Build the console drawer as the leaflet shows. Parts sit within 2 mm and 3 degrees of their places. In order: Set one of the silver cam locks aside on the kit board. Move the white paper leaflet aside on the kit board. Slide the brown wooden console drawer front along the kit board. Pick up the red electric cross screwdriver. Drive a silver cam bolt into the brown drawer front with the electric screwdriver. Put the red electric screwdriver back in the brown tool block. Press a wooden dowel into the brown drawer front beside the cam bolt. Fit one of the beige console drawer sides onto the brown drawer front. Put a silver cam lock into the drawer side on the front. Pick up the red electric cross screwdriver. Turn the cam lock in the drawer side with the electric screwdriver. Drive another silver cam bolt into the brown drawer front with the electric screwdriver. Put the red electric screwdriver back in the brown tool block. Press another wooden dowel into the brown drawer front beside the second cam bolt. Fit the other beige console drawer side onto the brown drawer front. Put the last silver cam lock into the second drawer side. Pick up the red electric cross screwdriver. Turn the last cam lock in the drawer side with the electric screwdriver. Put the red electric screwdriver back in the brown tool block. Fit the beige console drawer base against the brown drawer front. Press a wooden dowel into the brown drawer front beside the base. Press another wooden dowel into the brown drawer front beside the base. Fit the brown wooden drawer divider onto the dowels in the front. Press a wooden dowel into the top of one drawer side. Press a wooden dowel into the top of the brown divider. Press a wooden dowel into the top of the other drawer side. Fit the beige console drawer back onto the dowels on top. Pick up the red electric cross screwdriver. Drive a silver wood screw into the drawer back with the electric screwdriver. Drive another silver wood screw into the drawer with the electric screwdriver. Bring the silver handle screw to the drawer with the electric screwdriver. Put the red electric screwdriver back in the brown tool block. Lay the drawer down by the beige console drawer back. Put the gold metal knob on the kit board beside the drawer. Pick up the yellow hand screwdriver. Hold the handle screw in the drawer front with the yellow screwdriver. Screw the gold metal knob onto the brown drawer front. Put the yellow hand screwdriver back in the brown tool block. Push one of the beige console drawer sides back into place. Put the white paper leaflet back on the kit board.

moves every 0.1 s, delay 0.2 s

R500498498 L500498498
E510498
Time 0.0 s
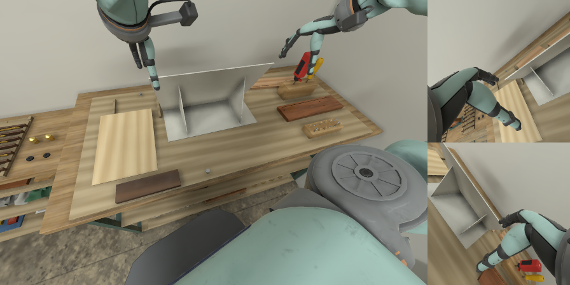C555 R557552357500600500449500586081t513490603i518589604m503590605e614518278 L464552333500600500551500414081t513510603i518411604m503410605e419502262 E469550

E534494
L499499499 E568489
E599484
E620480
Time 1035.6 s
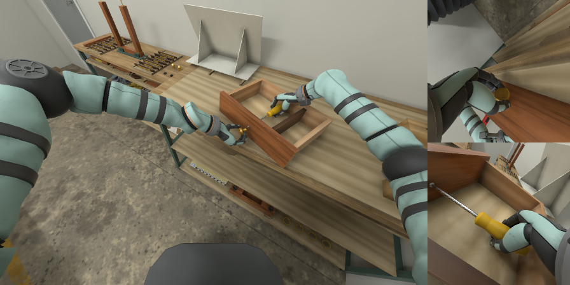C553 R562609370482598487444501583000t512533603i517545604m504541603e603572287 L522603342569530566452450572020t513477604i520442605m505446605e426536305 E500542

L501497501499496502500
L500498501
hold
hold
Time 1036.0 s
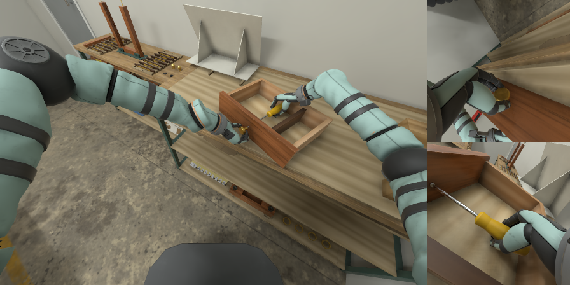C553 R562609371482597487444500583000t512533603i517545604m504541603e602572287 L523602343559537572448450569020t513477604i520442605m505446605e431530305 E500542

hold
L500497498
L500497499
L500498500
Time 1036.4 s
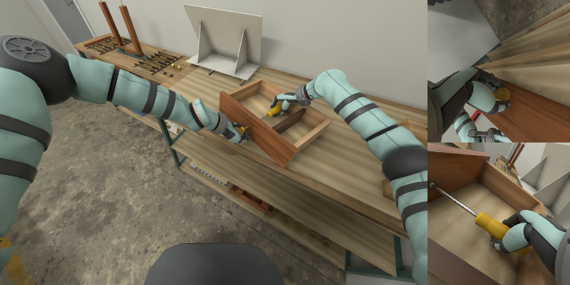C553 R562609370482597487444500583000t512533603i517545604m504541603e602572287 L523603343559537571448450569020t513477604i520442605m505446605e432530304 E500542

hold
L500498499
L500498499
L500498500
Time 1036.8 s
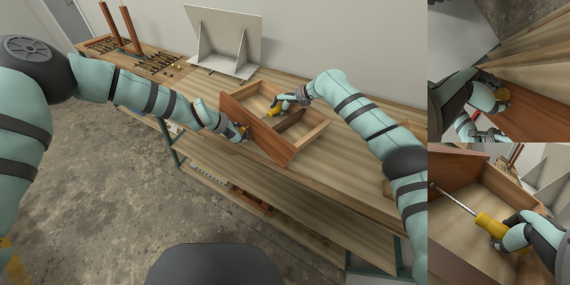C553 R562609371482597487444500583000t512533603i517545604m504541603e602572287 L524602343559537571448450569020t513477604i520442605m505446605e432530304 E500542

hold
L501498500
hold
L500498500
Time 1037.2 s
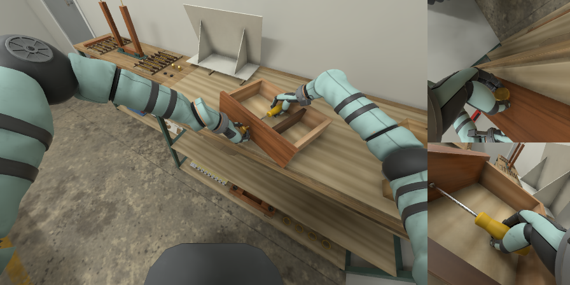C553 R562609371482598487444500583000t512533603i517545604m504541603e602572287 L524602344559537571448450569020t513477604i520442605m505446605e433530305 E500542

hold
L500498500499499499500
L499498500494499495500
L499498500488499491500
L499498500485500489500
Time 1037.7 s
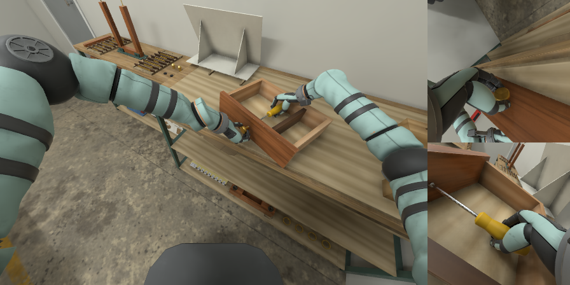C553 R562609371482597487444500583000t512533603i517545604m504541603e602572287 L524602344559537571447451569020t513477604i520442605m505446605e433530305 E500542

L499498501485500489500
L499498501485500489500
L499498500485500488500
L499498500485500488500e498519502
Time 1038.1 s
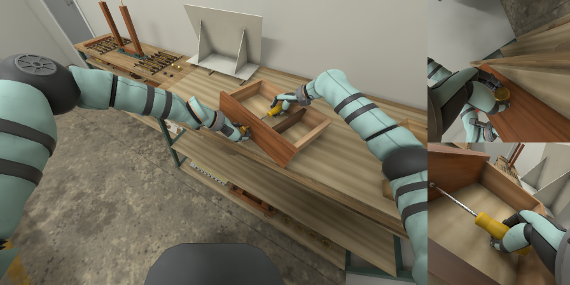C553 R562609371482597487444500583000t512533603i517545604m504541603e602572287 L524603344565543563441477577020t513477604i520442605m505446605e428539305 E500542

L499498500485500488500
L499499500485500489500
L499499500485500489500
L499499500485500488500
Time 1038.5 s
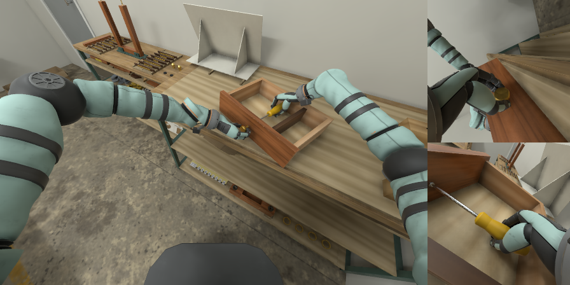C553 R562609370482597487444500583000t512533603i517545604m504541603e603572287 L524602343572545554439502579020t513477604i520442605m505446605e426544306 E500542

L499499500485500488500
L499499500485500489500
L499499500485500489500
L499499500485500488500
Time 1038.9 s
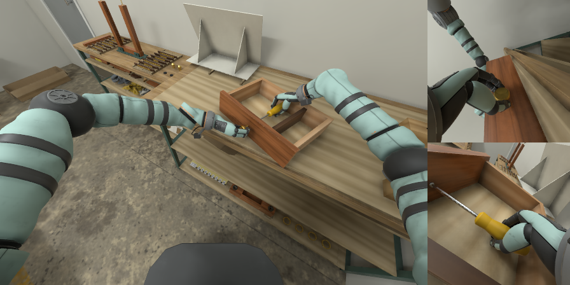C553 R562608370482597487444500583000t512533603i517545604m504541603e603572287 L524603344580543542443534575020t513477604i520442605m505446605e426554305 E500542

L500499499485500488500
L500499499485500489500
L499500499486500489500
L500499499491500493500
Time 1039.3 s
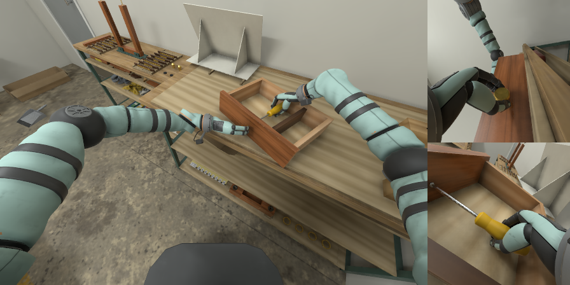C553 R562608370482597487444500583000t512533603i517545604m504541603e603572287 L524603344587537532451559564020t513477604i520442605m505446605e427563305 E500542

L501498499498499498500
L501498499506499504500
L501497499512500509500t501480493e502484503
L501497499515500511500
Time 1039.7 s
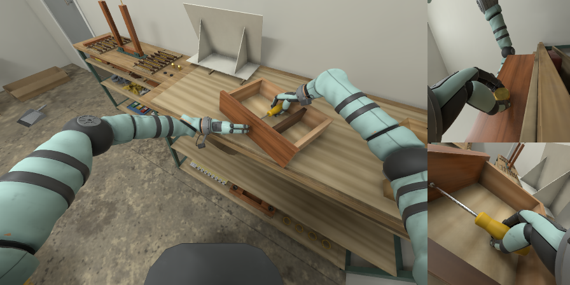C553 R562608370482597487444500583000t512533603i517545604m504541603e603572287 L524603344590534529455569557020t513477604i520442605m505446605e428566304 E500542

L501497498516500511500
L501497498516500511500
L501496499516500511500
L501497499516500511500
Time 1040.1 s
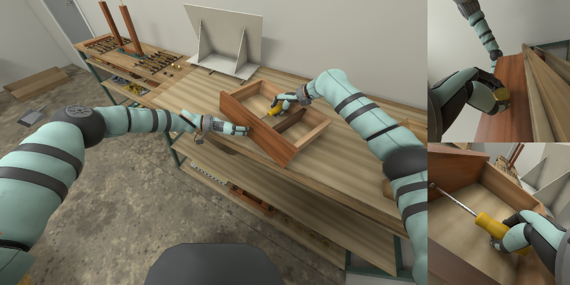C553 R562609370482597487444500583000t512533603i517545604m504541603e603572287 L524603344583540538446546570020t513477604i520442605m505446605e426557305 E500542

L501497498515500512500
L501497498515500512500
L501497498516500511500
L501497498516500511500
